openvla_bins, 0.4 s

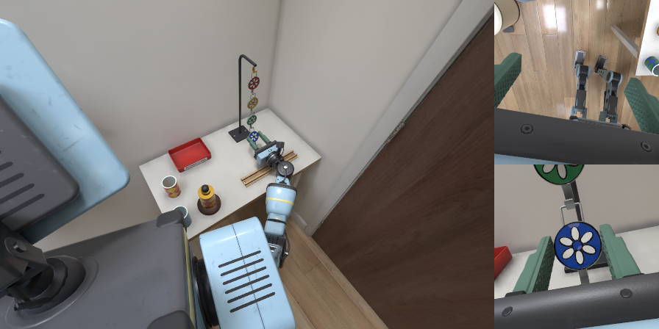R 33 -121 969, -56 -72 40, 82 -45 34, 49. L -616 -67 421, -2 58 81, 94 -26 21, 110. Base. Camera 808, 2 -58 -81

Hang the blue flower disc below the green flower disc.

128 128 128 128 128 128 152 128 128 128 128 128 128 255 128 128 128
